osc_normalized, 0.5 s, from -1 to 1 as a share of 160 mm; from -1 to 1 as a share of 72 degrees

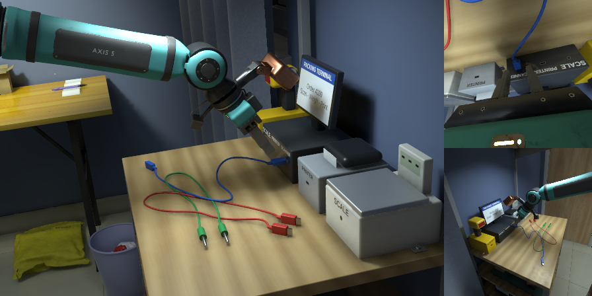R 845 -10 909, 53 -1 -85, 2 100 0, 34. Camera 500 -1044 1338, 22 90 -37, 96 -27 -9

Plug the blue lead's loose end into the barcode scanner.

[-0.463, 0.362, 0.109, 0.077, -0.022, 0.479, 0.66]
